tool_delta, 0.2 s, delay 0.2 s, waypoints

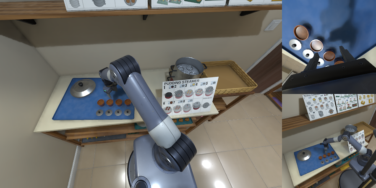R -230 703 506, 0 100 0, 47 0 88, 71. Base. Head -6 54. Camera 1592, 0 81 58, 100 0 0

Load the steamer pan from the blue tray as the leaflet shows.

R564436527500500516500 B500500500 E500500
